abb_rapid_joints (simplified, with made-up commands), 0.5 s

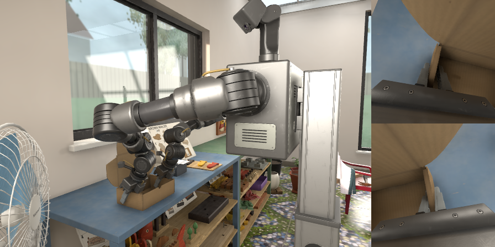R joints 75 11 -106 87 -61 -44 -18, 593 -79 26, 53 -1 -85, -1 -100 0, 9. L joints 79 19 -111 93 -55 -43 -20, 595 138 28, 53 1 -85, 2 -100 0, 20. Torso joints 775. Base. Camera -152 871 447, 52 -85 -10, -86 -52 -1
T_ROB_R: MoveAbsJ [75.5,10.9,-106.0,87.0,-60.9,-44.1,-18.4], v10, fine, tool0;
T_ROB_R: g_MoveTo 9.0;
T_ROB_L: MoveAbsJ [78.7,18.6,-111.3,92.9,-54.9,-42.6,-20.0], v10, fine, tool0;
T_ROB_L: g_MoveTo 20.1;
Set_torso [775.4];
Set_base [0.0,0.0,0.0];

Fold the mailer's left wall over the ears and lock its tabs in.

T_ROB_R: MoveAbsJ [73.9,10.9,-108.9,87.0,-55.5,-49.7,-20.5], v30, fine, tool0;
T_ROB_R: g_MoveTo 0.0;
T_ROB_L: MoveAbsJ [78.7,19.7,-112.6,94.4,-51.7,-45.8,-22.3], v20, fine, tool0;
T_ROB_L: g_MoveTo 13.3;
Set_torso [774.6];
